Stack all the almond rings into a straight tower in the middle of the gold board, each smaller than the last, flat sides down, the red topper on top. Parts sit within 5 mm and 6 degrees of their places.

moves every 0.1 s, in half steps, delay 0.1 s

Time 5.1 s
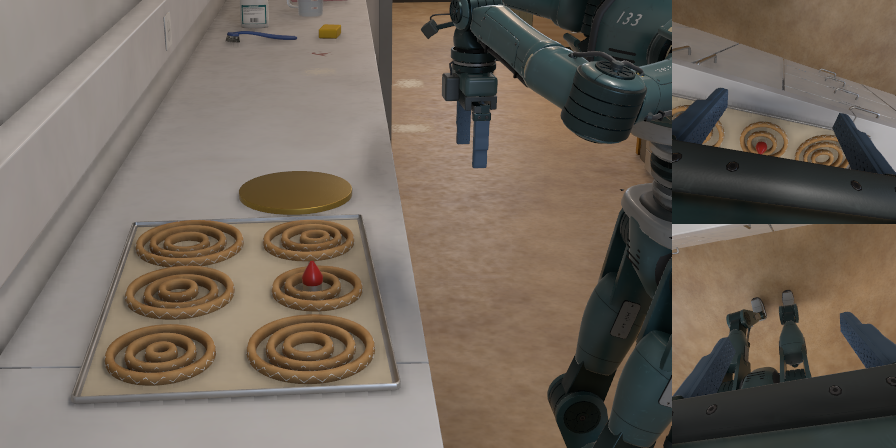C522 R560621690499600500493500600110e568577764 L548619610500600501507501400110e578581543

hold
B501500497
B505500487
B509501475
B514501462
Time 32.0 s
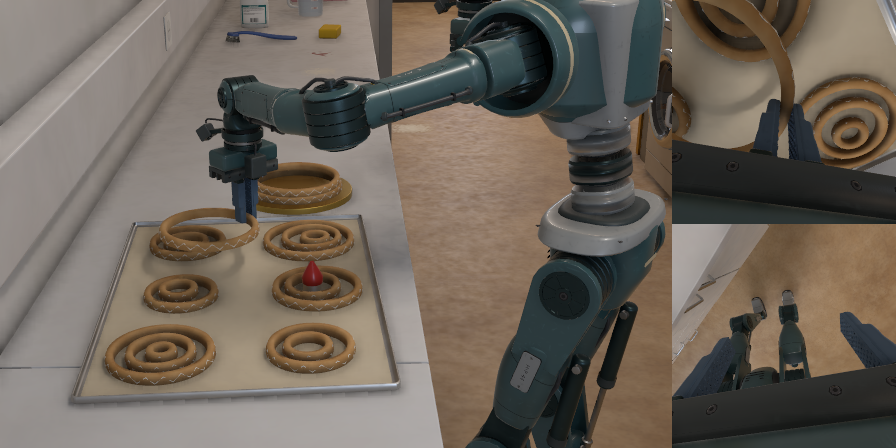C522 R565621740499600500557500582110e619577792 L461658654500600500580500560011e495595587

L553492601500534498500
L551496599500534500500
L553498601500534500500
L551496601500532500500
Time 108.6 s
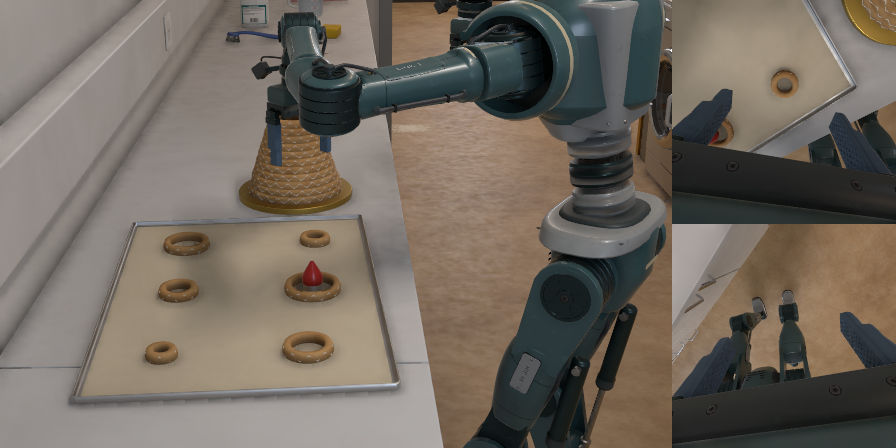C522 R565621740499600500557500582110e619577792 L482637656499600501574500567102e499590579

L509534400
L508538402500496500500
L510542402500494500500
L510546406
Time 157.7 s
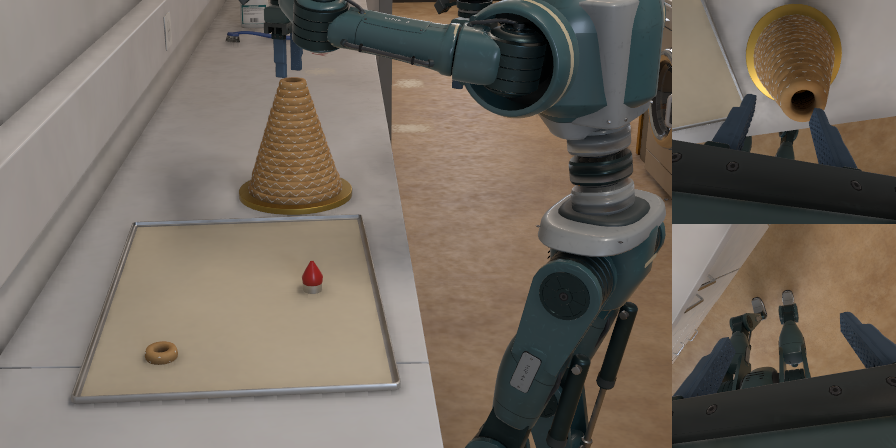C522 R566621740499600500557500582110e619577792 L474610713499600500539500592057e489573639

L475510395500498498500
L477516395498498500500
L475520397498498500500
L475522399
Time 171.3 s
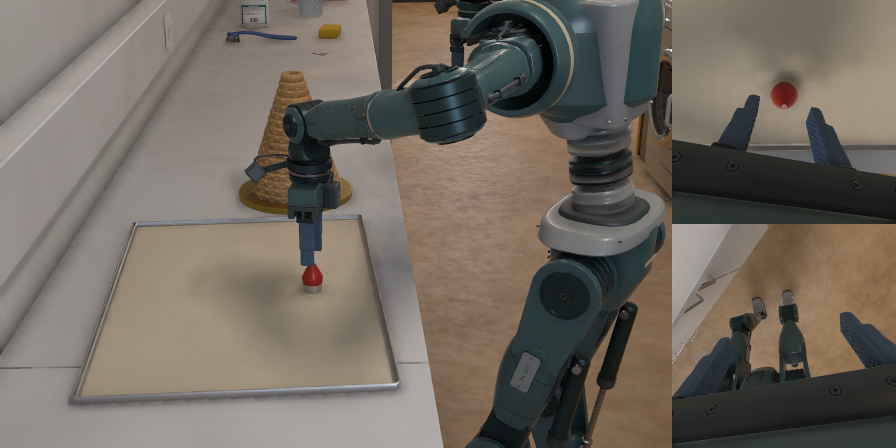C522 R565621740499600500557500582110e619577792 L487659608500600500519500598050e531583552

hold
L500502502
L498506502
L498508500
L500508498
L500508500
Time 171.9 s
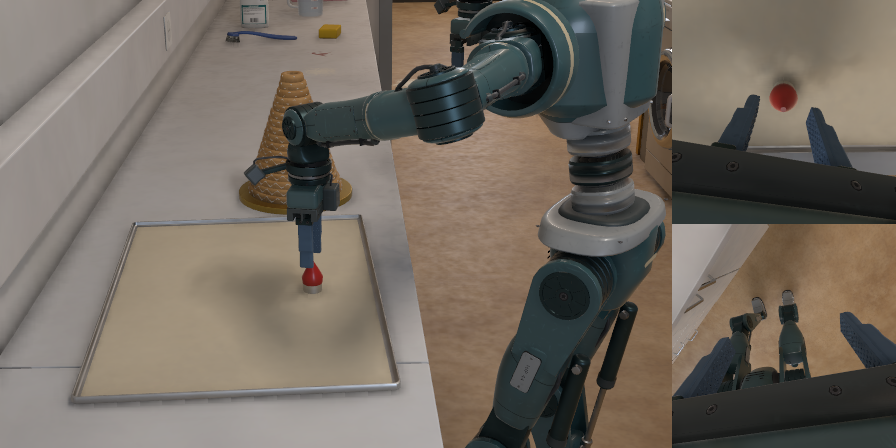C522 R565621740499600500557500582110e619577792 L486661608500600500519500598050e531583552

L500510500
L500510500
L500510500
L500512500
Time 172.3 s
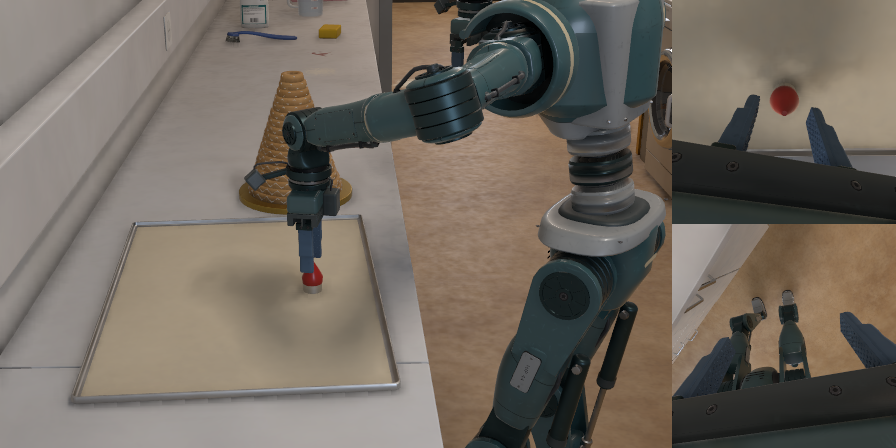C522 R565621740499600500557500582110e619577792 L486663608500600500519500598050e530583552

L500512500
L500510500
L500510500
L500512500
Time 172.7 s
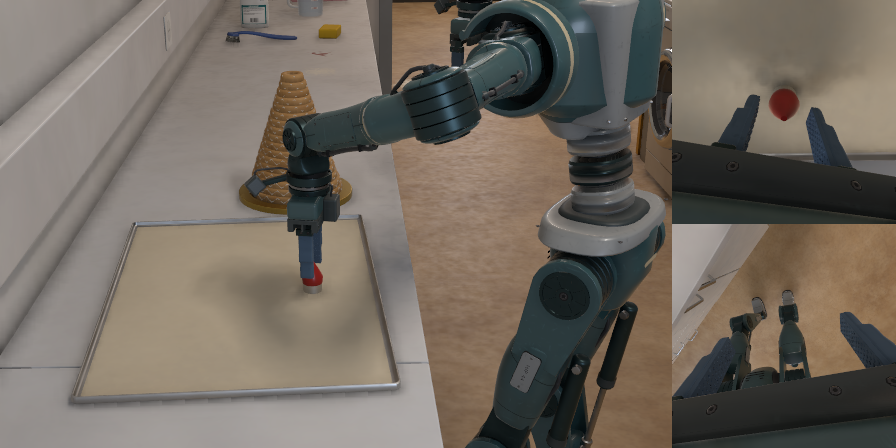C522 R565621740499600500557500582110e619577792 L486665608500600500519500598050e529583553

L500512500
L500512500
L500510500
L500510500
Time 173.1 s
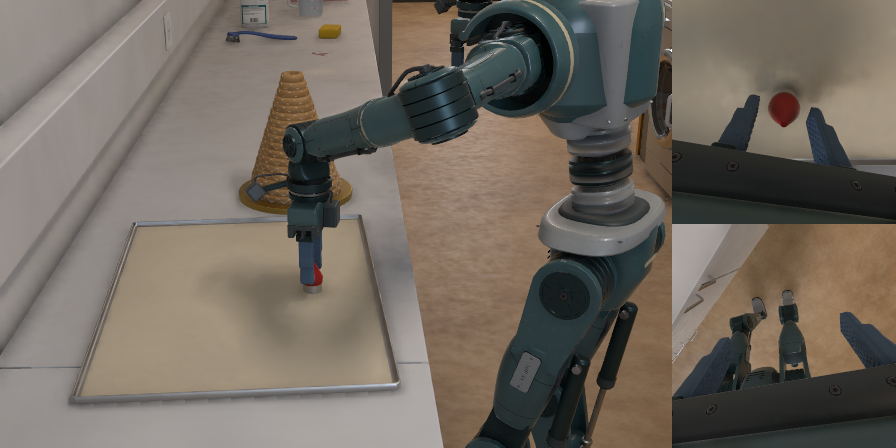C522 R565621740499600500557500582110e619577792 L486668608500600500519500598050e528583553

L500510500
hold
L500502502
hold
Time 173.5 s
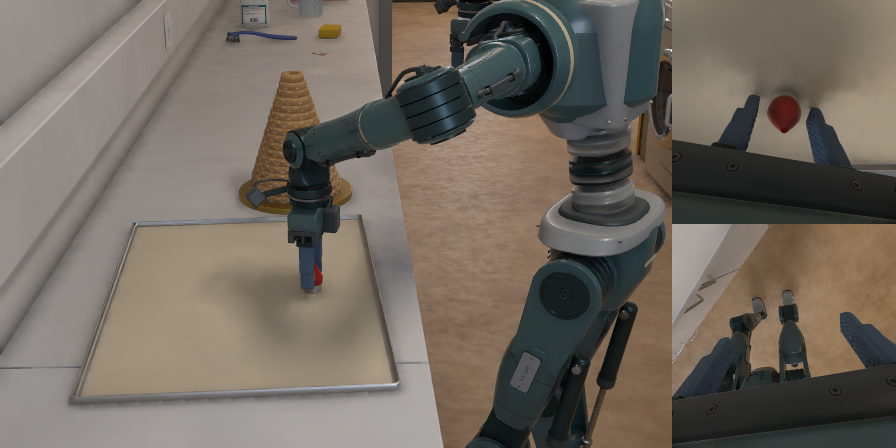C522 R565621740499600500557500582110e619577792 L486669608500600500519500598050e528584553

L500500500
L500500500500500500480
hold
L500500500
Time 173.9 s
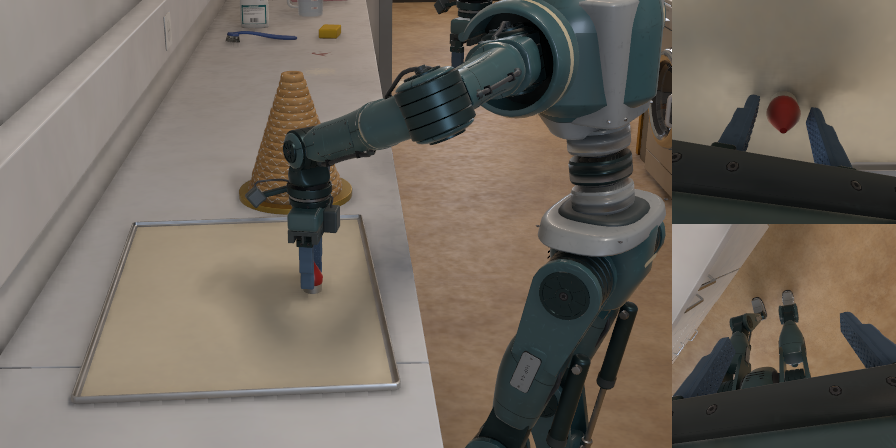C522 R565621740499600500557500582110e619577792 L486669608500600500519500598042e528584553

hold
L500498500
L500482500
L500464502500500500496e512502492
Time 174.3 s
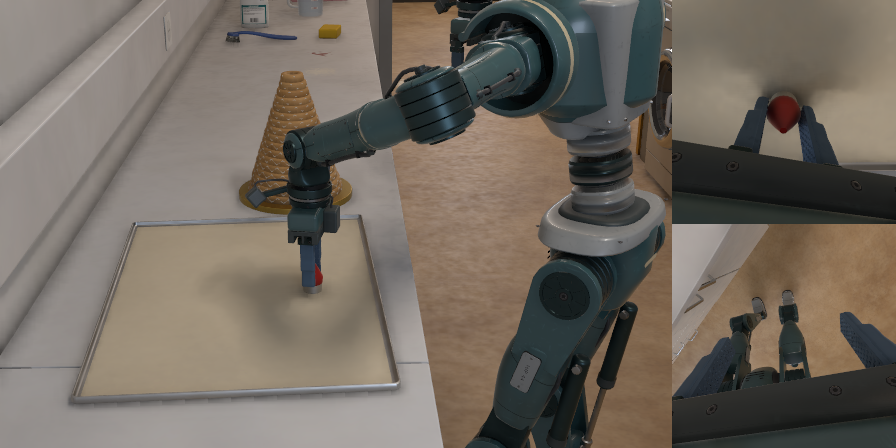C522 R565621740499600500557500582110e619577792 L486669608500600500519500598033e528583553

L499448520e504508498
L497436544
L492430566
L492432582
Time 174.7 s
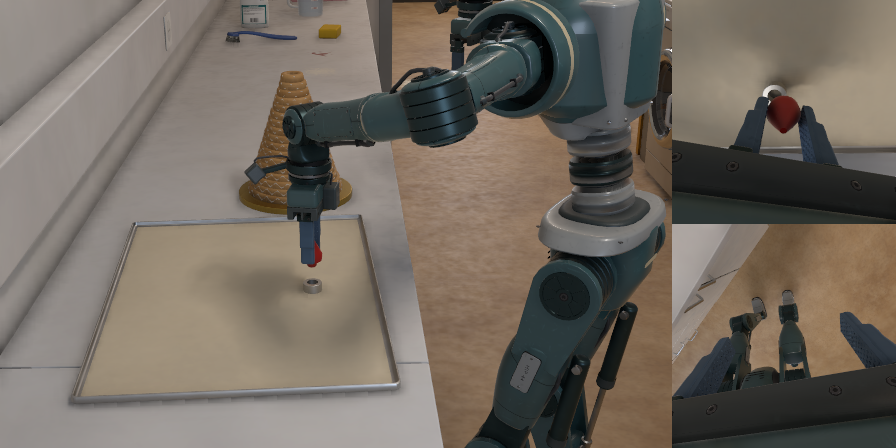C522 R566621740499600500557500582110e619577792 L486657615500600500519500598033e525585555

L492436588
L492436592
L492438594
L492442594
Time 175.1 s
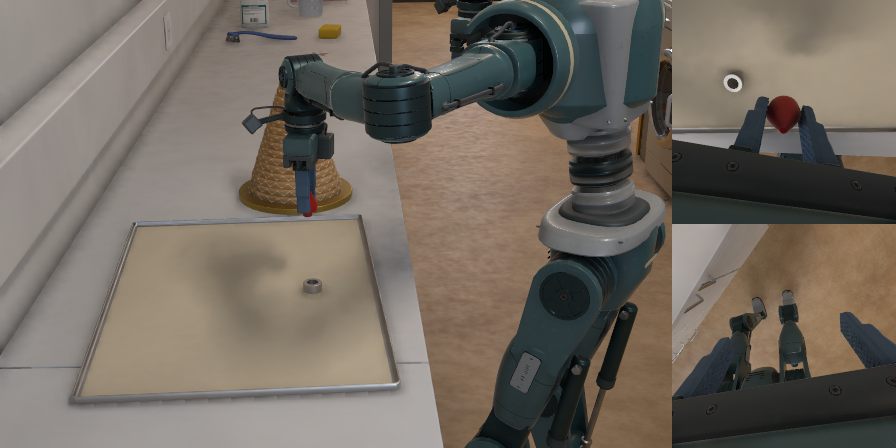C522 R565621740499600500557500582110e619577792 L484643634500600500520500598033e510585566

L492442594e434486576
L492442596e438478582
L492446596
L492448596
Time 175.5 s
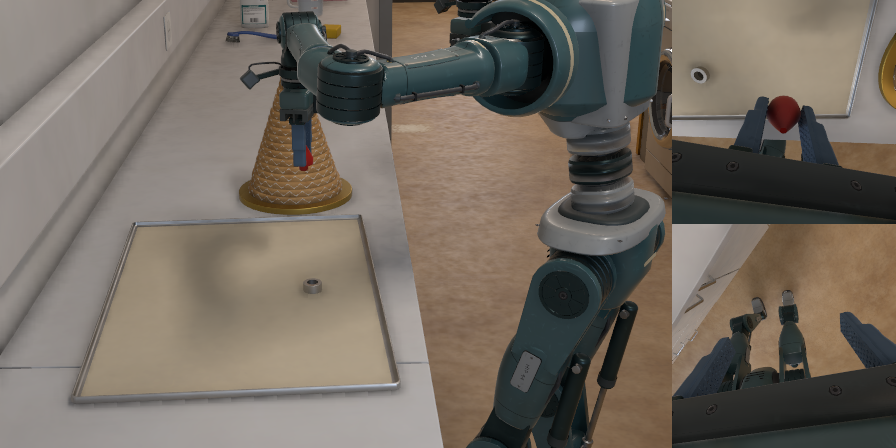C522 R566621740499600500557500582110e619577792 L482630654500600500519500598033e497582583

L490446598
L492448598
L491450600
L491454600
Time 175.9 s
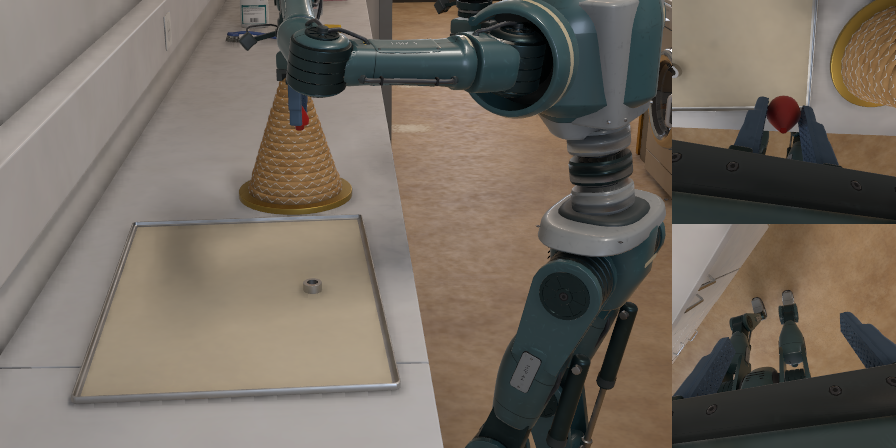C522 R565621740499600500557500582110e619577792 L481619675501600500519500598033e489577605

L491454600
L491456600
L491458602
L489462604
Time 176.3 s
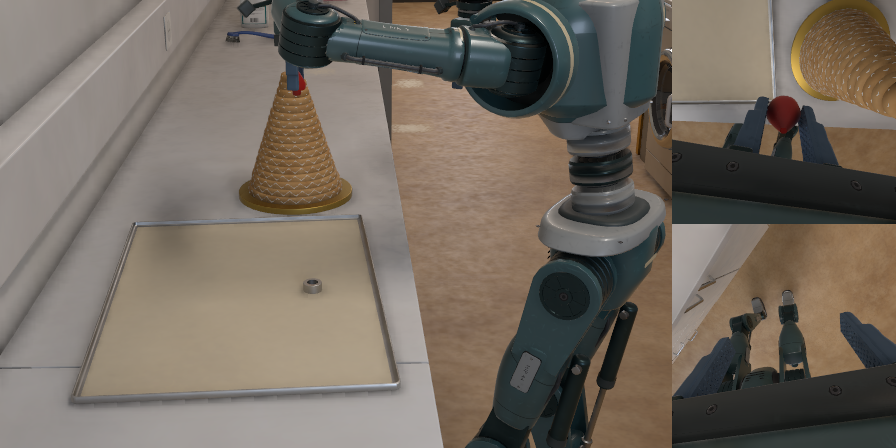C522 R565621740499600500557500582110e619577792 L479609697501600500519500598033e488571627

L489470606
L491484602
L492506578
L495522552
